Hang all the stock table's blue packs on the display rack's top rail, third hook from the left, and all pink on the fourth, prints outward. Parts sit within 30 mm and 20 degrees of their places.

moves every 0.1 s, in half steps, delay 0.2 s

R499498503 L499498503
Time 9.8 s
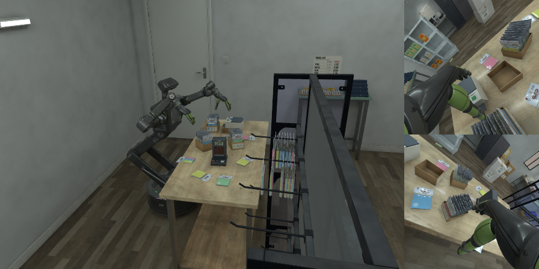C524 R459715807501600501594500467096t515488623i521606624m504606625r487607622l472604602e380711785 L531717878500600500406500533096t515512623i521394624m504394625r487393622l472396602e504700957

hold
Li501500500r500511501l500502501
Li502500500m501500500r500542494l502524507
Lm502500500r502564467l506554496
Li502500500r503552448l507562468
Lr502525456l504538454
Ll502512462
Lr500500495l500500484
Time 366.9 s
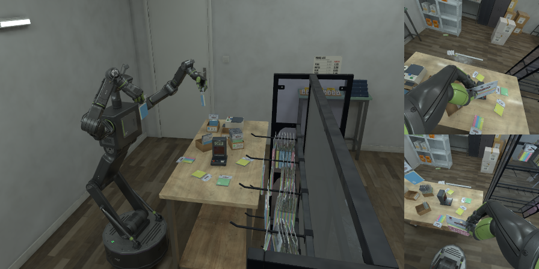C524 R401633686507587548591514461000t515539624i523550626m506551625r490543556l478542551e346644629 L486645780496573432403480484000t515460624i523449625m507448624r490457556l478458551e429659849

L402462437507534495500
L393468443509534496500
L388474450513534495500
L388478456515534494500e499462477
L391484464516532496500
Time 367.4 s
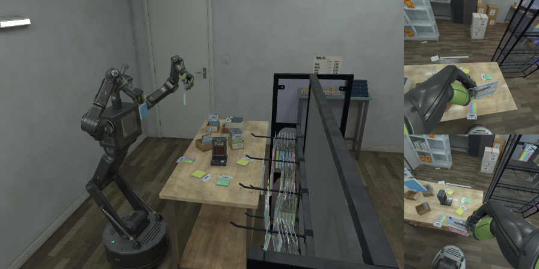C524 R401633686507587548591514461000t515539624i523550626m506551625r490543556l478542551e346644629 L458636763479578442402485514000t515460624i523449625m507448624r490457556l478458551e431652842

L399490471516528496500
L418496480514522496500t502490497i499504499
L441496488509518496500
L467498494506510498500
L487498499
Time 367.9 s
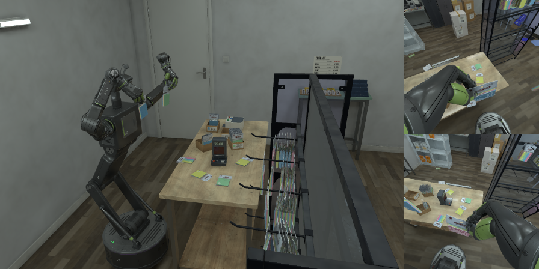C524 R400633686507587548591514461000t515539624i523550626m506551625r490543556l478542551e346644629 L432634755471587460408486536000t515460624i524448626m507448624r490457556l478458551e430643836

hold
hold
hold
hold
hold
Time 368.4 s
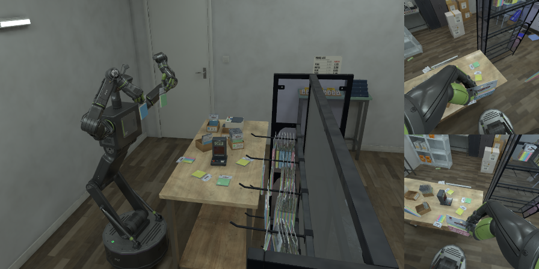C524 R401633686507587548591514461000t515539624i523550626m506551625r490543556l478542551e346644629 L430634755471588462409486538000t516460624i524448626m507448624r490457556l478458551e430643836

hold
hold
hold
L496498502
hold
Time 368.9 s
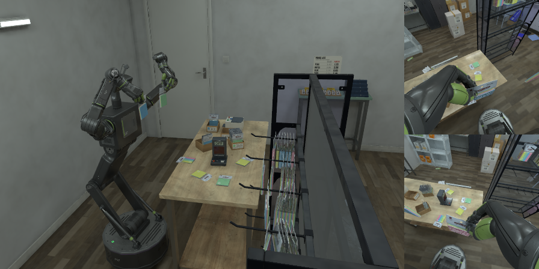C524 R401633686507587548591514461000t515539624i523550626m506551625r490543556l478542551e346644629 L430634755471588462409486538000t516460624i524448626m507448624r490457556l478458551e430643836

hold
hold
hold
B500499500
B502494501
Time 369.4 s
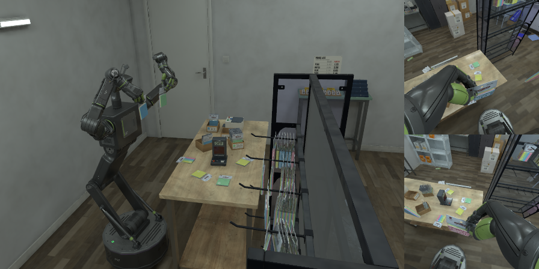C524 R401633686507587548591514461000t515539624i523550626m506551625r490543556l478542551e346644629 L430634755471588462409486538000t516460624i524448626m507448624r490457556l478458551e430643836

B504487502
B506479502
B507471503
B509464504
B512458505
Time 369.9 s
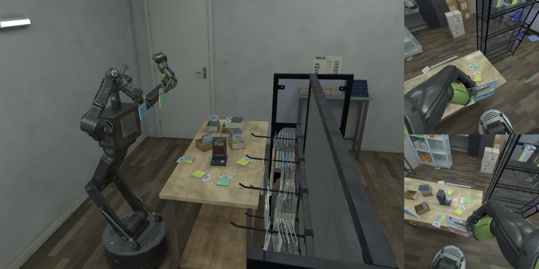C524 R400633681507588548591514462000t515539624i523550626m506551625r490543556l478542551e345644620 L429634750471587461408486538000t516460624i524448626m507448624r490457556l478458551e428643827

B513453505
Li499506498m499503499 B514449505
B515444506
B517440507
B517439507
